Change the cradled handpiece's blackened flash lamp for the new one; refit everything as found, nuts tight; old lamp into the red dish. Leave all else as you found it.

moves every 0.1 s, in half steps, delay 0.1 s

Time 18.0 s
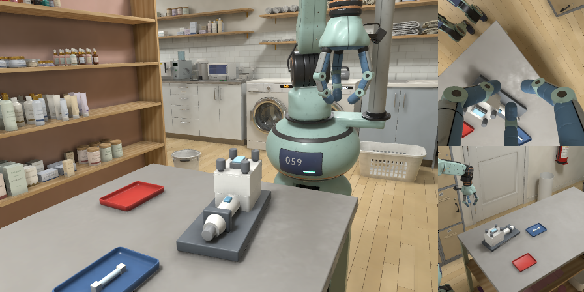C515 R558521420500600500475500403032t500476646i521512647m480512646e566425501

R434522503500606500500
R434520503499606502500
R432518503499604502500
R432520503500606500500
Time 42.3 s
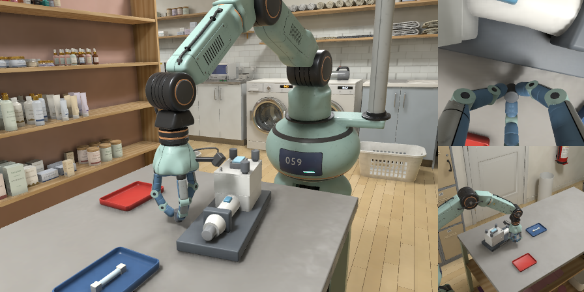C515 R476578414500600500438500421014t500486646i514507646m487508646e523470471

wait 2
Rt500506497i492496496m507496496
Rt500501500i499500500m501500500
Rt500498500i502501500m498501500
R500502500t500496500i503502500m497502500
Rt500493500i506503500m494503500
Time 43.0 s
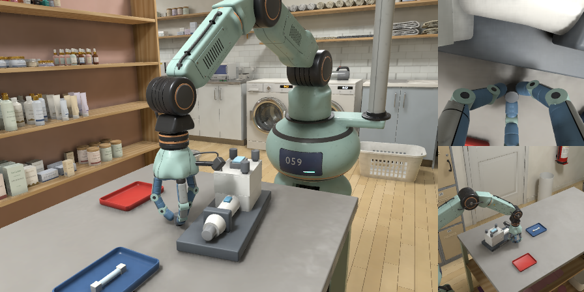C515 R476580414500600500437500422016t500485646i515508646m487509646e523470470

Rt500493500i506504500m493503500
Rt500495501i504503500m495502501
hold
R500486500
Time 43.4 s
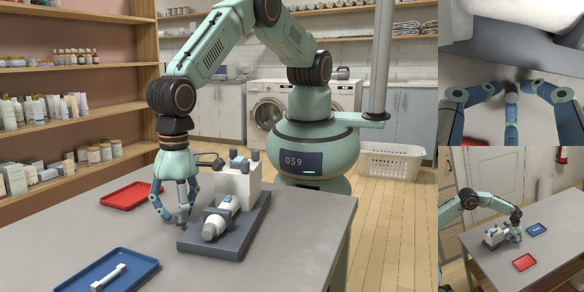C515 R476581414500600500437500422031t500477646i521512646m480512646e523470470

R500464500
R504446502500520500500
R508436502500558500500
R517434502500588500500
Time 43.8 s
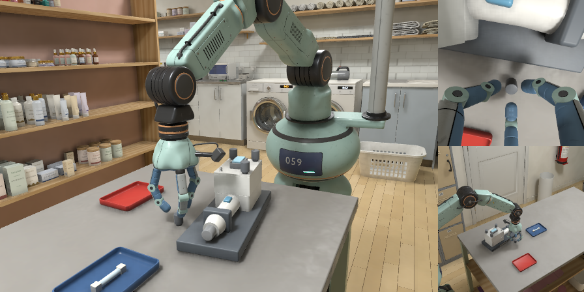C515 R476574414500600500433500426032t500476647i521512646m479513647e524466472

R528436502500602500500
R538442503500608500500
R548448506499610497500
R555454507499610497500
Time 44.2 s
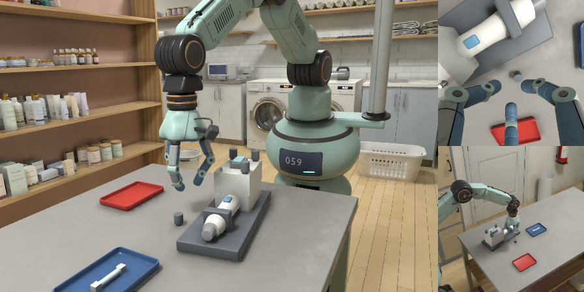C515 R481561414499600500402499480032t500476647i521512646m479513647e530456476

R557458506500612500500
R560464505500610500500
R562466506499612497500
R564468506499610497500
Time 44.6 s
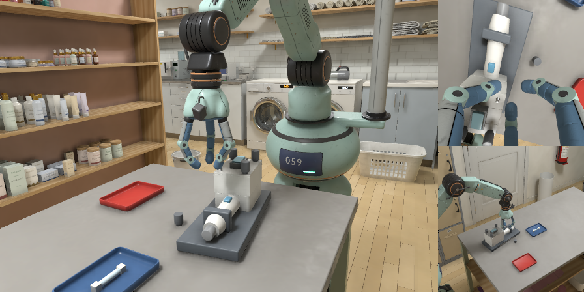C515 R494551416499600500426499567032t500476647i521512646m479513647e538446480

R564470506501610498500
R557480506501602498500
R547494505500582500500
R530502503500556500500
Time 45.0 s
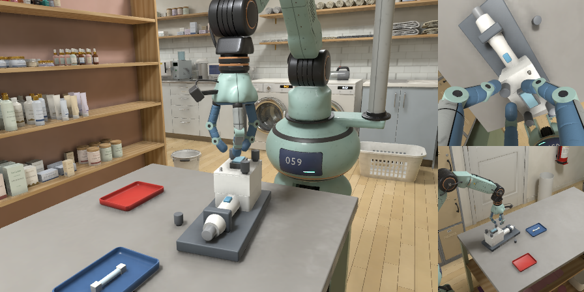C515 R508544417500600500497500600032t500476647i521512646m479513647e545439484

R513502502
R502500501501506498500
hold
hold
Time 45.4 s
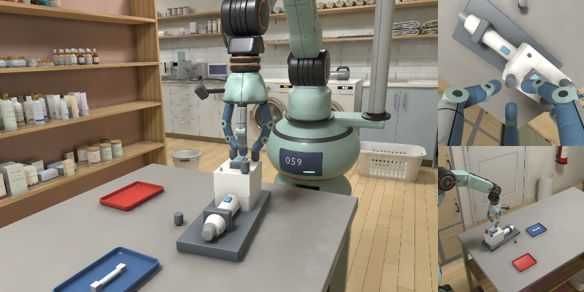C515 R512545418500600500523500597032t500476647i521512646m479513647e547438485

R500518500
R500534500
R500536500
R500528500t500505500i495497500m505497500
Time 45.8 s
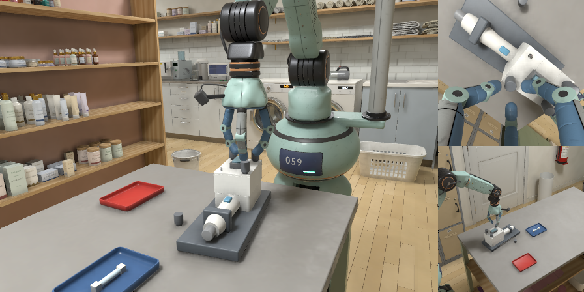C515 R512548418500600501523500597032t500476647i521512646m479513647e546439483

R500518500i491495500m509495500
R500508500t500505500m504497500
R500504500t500505500i496498500m505497500
Rt500501499m502499499
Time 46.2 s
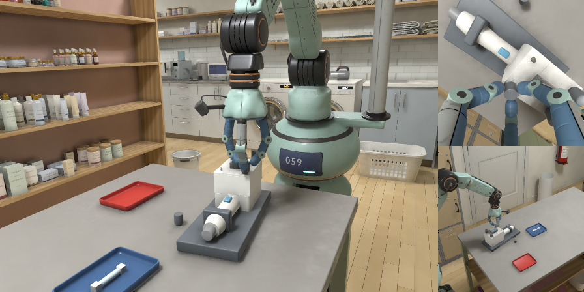C515 R512552418500600500523500597022t500480647i516509647m484510647e546441482

Rt500507497i491495495m510494495
Rt500514492i482489488m519489488
Rt500518490i477487484m523486484
Rm522487485
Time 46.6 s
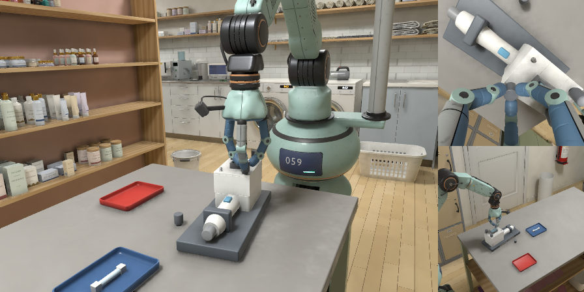C515 R512553418500600501523500597014t500485645i513507646m487508646e546441482

R500498500500496500500
R500498500500476500500
R500498500500452500500
R501498498500420500500t500516492i479487486
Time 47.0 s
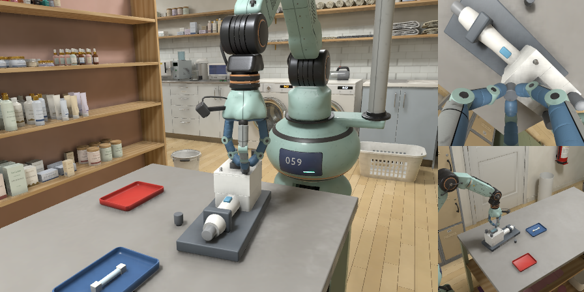C515 R512553418500600501510499599013t500485645i512508645m488507646e545441482

R501498498500394500500
R500498500500384500500t500517491i478486484m523487484
R500498500500380500500t500519489i475484481m526485481
R500498500500382500500t500522487i472483478m529483477
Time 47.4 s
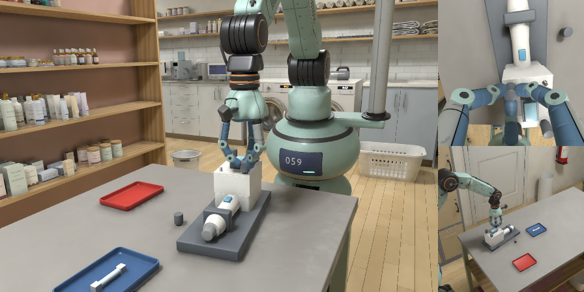C515 R512553418500600500437500578013t500485645i512508645m488507646e545441482

R500498500500380500500t500523486i471482477m530483476
R501498498500382500500
R501498498500382500500
R500498500500380500500
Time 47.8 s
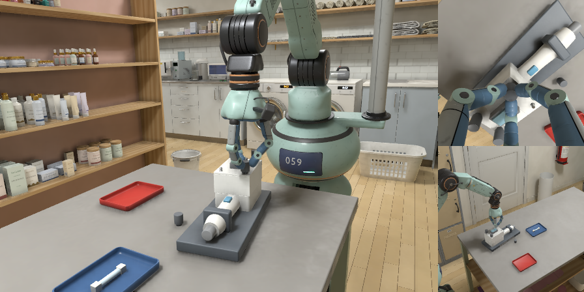C515 R512553418500600500400500499013t500485645i512507645m488507645e545441482

R502498501500382500500
R502498501500380500500
R500498500500382500500
R500498500502380501500
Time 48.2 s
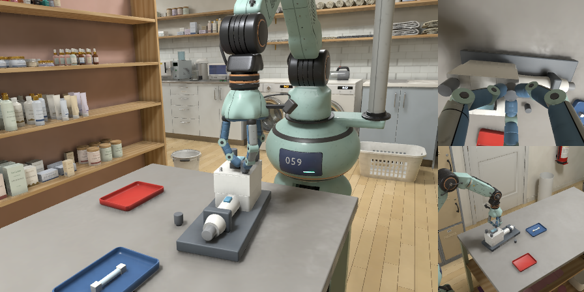C515 R512553418500600500438500421013t500485645i512508645m488507645e545441482

R500498500501380503500
R500498500500382500500
R500500500500382500500
R500500500500382500500
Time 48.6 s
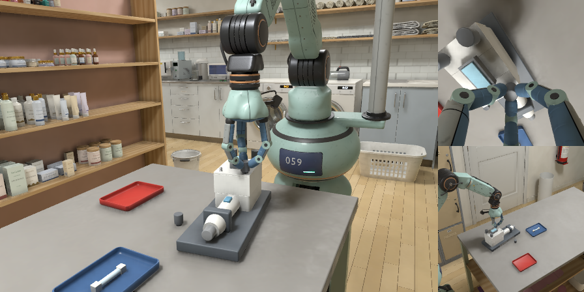C515 R512553418500600500523500403013t500485645i512507645m488507645e545441482

R500498500502382501500
R500500500502382501500
R500500500500382500500
R500500500500380500500
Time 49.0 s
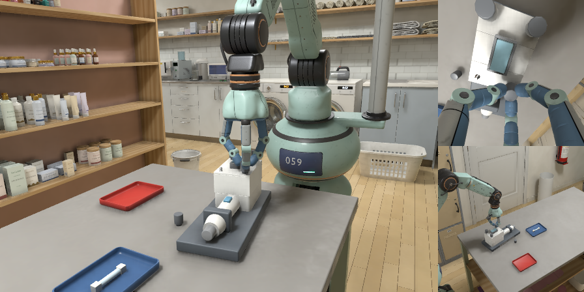C515 R512553418500600500590500457013t500485645i512507645m488507645e545441482

R500500500499382502500
R500500500499380502500
R500498500502386501500t500518490i477486484m523487483
R500498500502408501500t500506497i492495496m509495496
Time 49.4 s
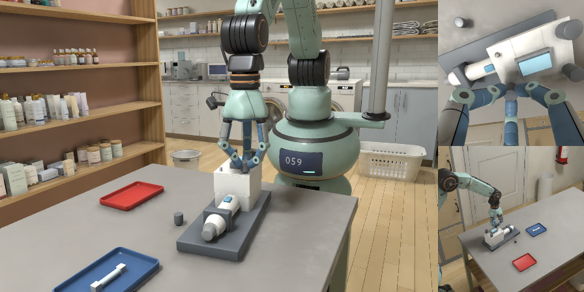C515 R512553418500600500590500543013t500485645i512507645m488507645e546441482

R500496500500438500500t500499500i501500500m499500500
R500496500500488500500t500497500i502501500m498501500
R498498499500538500500t500496500i503502500m497502500
R500498500498580499500
